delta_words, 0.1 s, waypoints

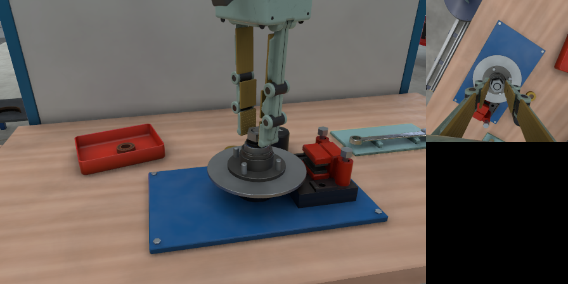R 66 230 524, 0 100 0, -55 0 84, 42. Camera 372, -1 44 90, 100 3 0

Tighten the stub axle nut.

R up 1 ccw 29
